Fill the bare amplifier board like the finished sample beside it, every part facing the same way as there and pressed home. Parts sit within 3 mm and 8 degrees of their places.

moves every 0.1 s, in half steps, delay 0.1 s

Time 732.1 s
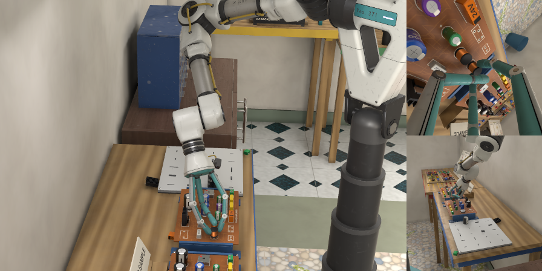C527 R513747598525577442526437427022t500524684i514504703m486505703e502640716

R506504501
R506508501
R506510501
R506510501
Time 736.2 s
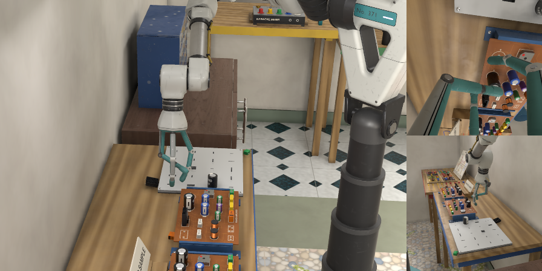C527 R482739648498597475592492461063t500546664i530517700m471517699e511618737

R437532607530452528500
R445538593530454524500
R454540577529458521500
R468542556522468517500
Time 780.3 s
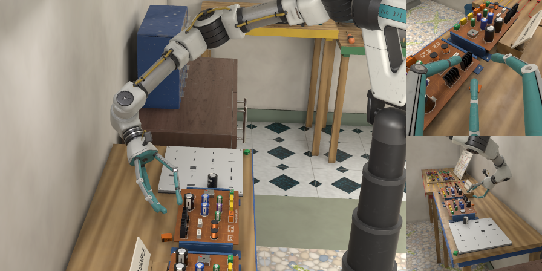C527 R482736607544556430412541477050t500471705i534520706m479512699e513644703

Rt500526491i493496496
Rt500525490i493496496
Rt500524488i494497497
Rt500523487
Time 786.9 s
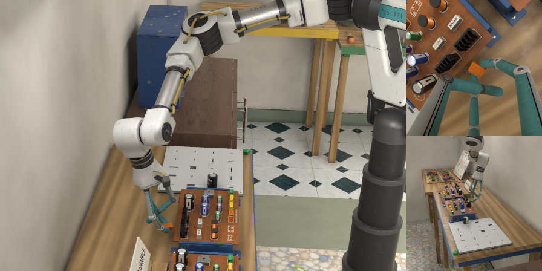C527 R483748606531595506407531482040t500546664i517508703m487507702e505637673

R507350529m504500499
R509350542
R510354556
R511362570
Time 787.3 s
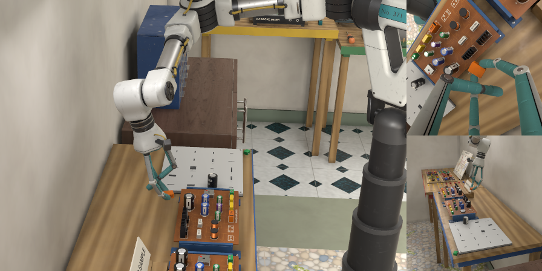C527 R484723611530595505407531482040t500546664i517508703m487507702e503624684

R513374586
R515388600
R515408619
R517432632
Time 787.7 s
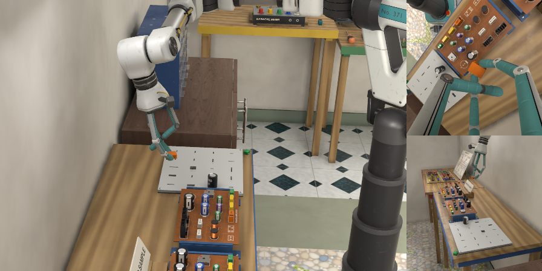C527 R485701624530595505407531482040t500546664i517508703m487508702e506616701

R519464642502498501500
R518494646
R519530642
R517560632
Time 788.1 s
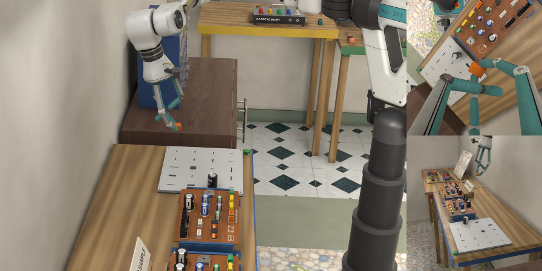C527 R487694648529595506406530481040t500546664i517508703m487508702e515613722

R516590615
R514610597
R512624576
R511634561499500502500
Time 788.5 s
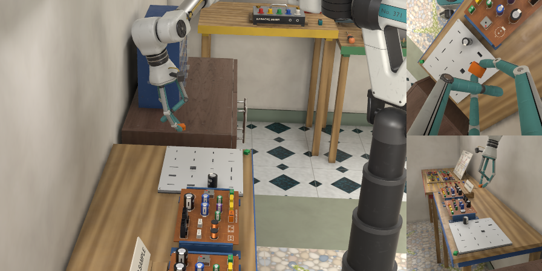C527 R490707669530595506407530481040t500546664i517508703m487508702e524614734

R507642545
R506644533e480524475
R506634522
R503616511
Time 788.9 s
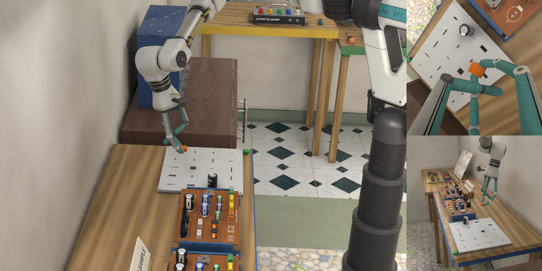C527 R491731677530595505407531481040t500546664i517508703m487508702e523617733

R503592506
R505572503
R503542502
R504520500
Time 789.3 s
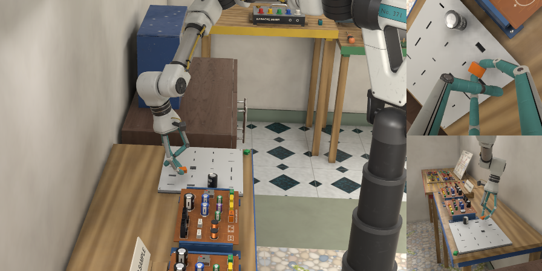C527 R491749679530595506407530481040t500546664i517508703m487508702e519622727

hold
hold
hold
R500502500499502490500
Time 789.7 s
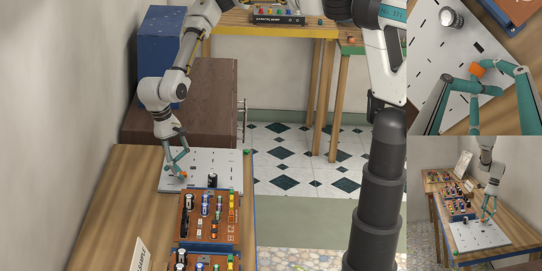C527 R491752679529595505406530481040t500546664i517508703m487508702e519623726

R497508501496504482500
R497512501495504484500
R500512500
R503506499
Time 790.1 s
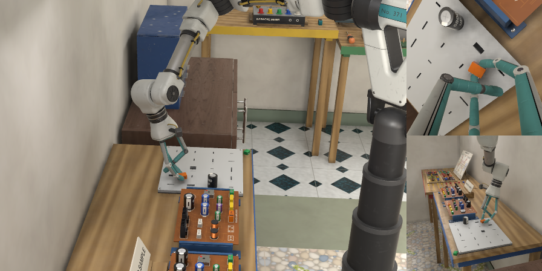C527 R491754679536593503409536482040t500546664i517508703m487508702e517624723

hold
R503498499
hold
hold
Rt500492508i505503500m495503500
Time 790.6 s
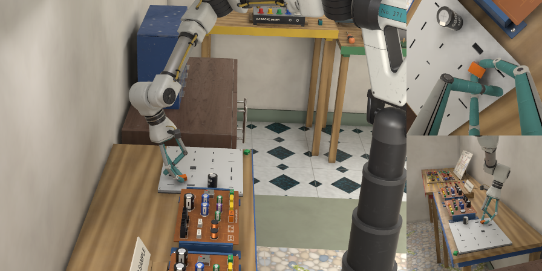C527 R491755679538593503409537482040t500546664i517508703m487508702e516625722

Ri505503499m496502499
Rt500492508i504502499m496502499
Rt500492507i504503499m496502499
Rt500491507i503503499m496503499
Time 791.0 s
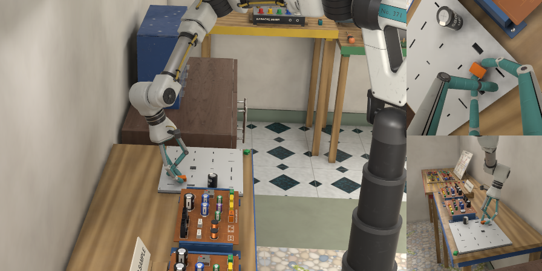C527 R491755679537593503409537482041t500538672i521510702m483510701e516625722

Rt500491507i503503499m496503499
Rt500493506i502502499m495503499
Rt500495505i501501499
Rt500497503i501501499m497501500
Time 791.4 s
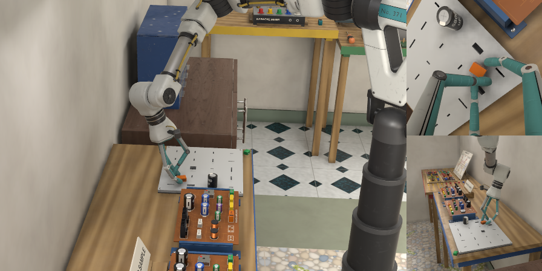C527 R491755679537593503409537482041t500527681i524513701m478513700e516625722

hold
hold
R504490498502488504500
R505482496505474507500
R507476492512454511500
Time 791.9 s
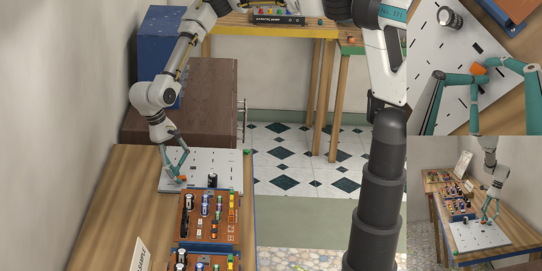C527 R491755679537593504409537481042t500524684i525514700m475514700e517625722

R508474491515440513500e490494485
R509476489523426513500
R509480489527416509500
R510484487533412503500
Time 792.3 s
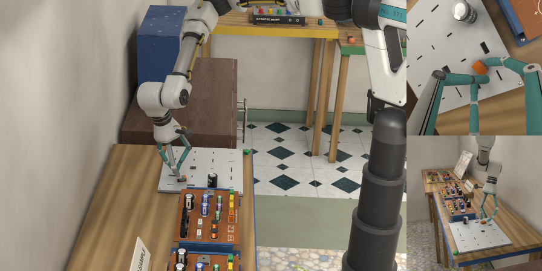C527 R491751679527594521417534456042t500524684i525514700m475514700e515624721

R509488489538412498500
R507492488542416491500
R509496489546418487500e469534404
R507500488550422480500e472538392
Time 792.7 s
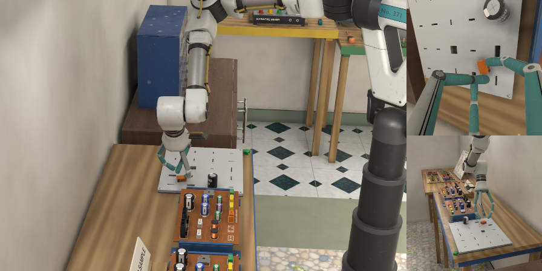C527 R491749679508586550448546428042t500524684i525514700m475514700e511628710

R506502490553426475500e477542386
R508504491551436474500e486544391
R507506492547446474500
R507506495540460479500
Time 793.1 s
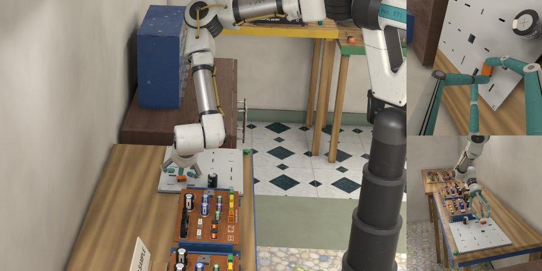C527 R490748679491568573489572431042t500524684i525514700m475514700e507635692

R504506498530470483500
R503504499520482489500
hold
R504498500
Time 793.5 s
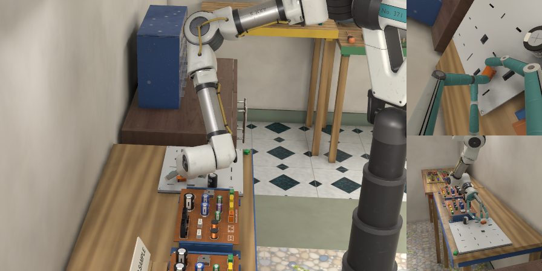C527 R490749679482554582510584447042t500524684i525514700m475514700e507640680

hold
hold
hold
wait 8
R504510498
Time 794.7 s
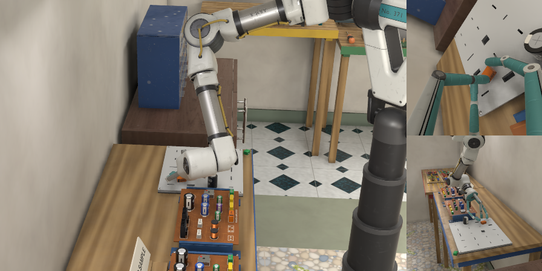C527 R490749679482553583512585448042t500524684i525514700m475514700e507641679

R506522494497498501500
R506528494
R505526496
R504518500
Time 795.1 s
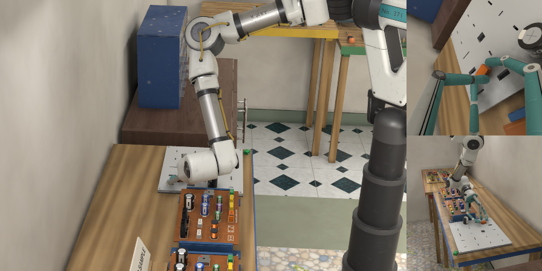C527 R490753678481554582512584448042t500524684i525514700m475514700e507643678

R503510499
R503504499
R503500499
Rm499501499
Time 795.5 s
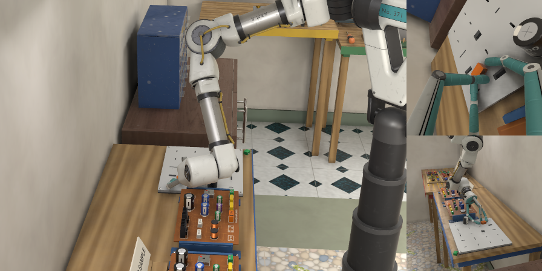C527 R490755678481554582512584448041t500524684i525513699m475513700e508644677

Ri499503500m499503499
Ri499504500m499504499
Ri499505500m499505500
Ri483493499m515493499
Ri482491497m517491498
Ri485492497
Ri489498497m511498498
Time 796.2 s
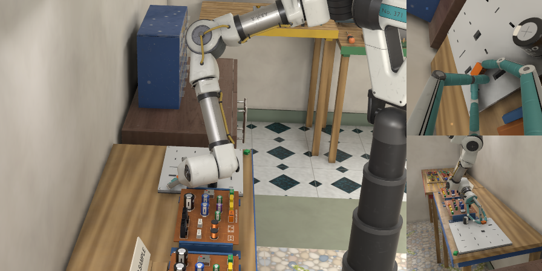C527 R490755678481554582512584448031t500524684i518509700m480510699e508645677

Rt500499500i489501498m511501498
hold
Rm511499497
Ri488498497
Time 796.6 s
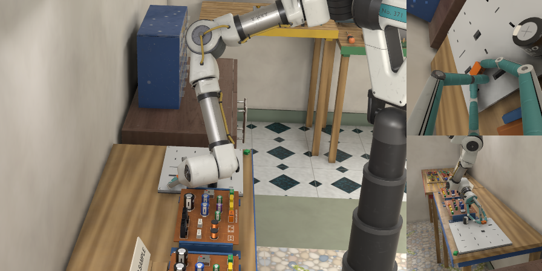C527 R490755678481554582512584448031t500523684i518509700m481510700e508645677

hold
hold
Rt500501500i484492497m515493499
hold
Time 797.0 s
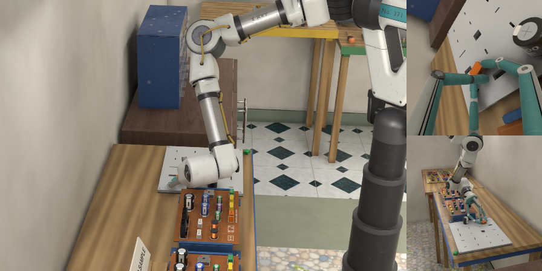C527 R490755678481554582512584448031t500523684i518509700m481510700e508645677

Ri484494498
Ri485500498m516497497
Ri486501497
Rm516497496
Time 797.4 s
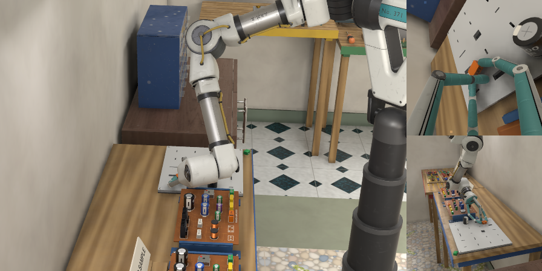C527 R490755678481554582512584448029t500524684i517505702m480507702e508645677

hold
hold
hold
R506476494
R510452487499500497500
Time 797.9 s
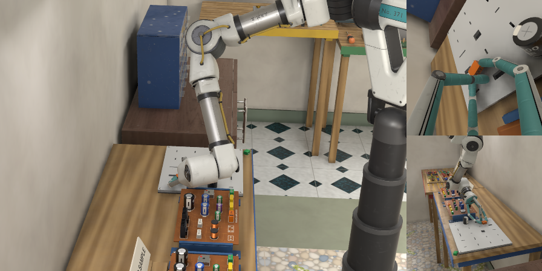C527 R490755678481554582512584448029t500524684i517506702m480507702e508645677

R513428473492496482500e483444530
R518416460484490463500
R525414443473484446500
R532416431468478436500
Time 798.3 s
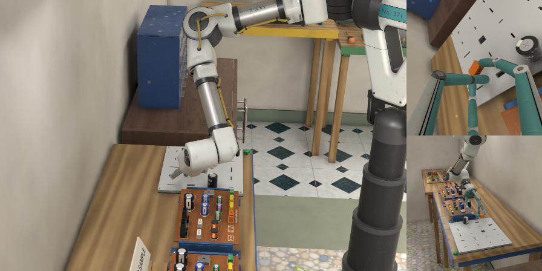C527 R493744673485561578525579443029t500524684i517506702m480507702e506637681

R535424421462474433500
R538434413461472432500
R541444408459470435500
R541454404455468438500e499468518
